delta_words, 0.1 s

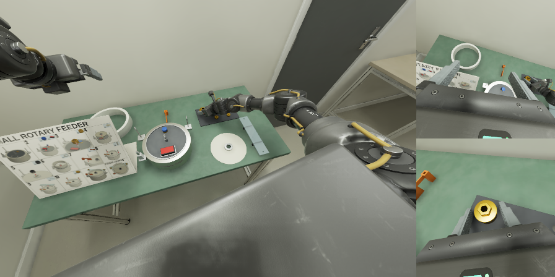R -33 648 655, -56 65 52, 69 1 73, 59. L -386 241 365, -26 67 69, 94 0 35, 110. Base. Camera 1474, 0 83 56, 100 0 0

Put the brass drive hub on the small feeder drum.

R right 0 tipaway 1 close 40 L right 0
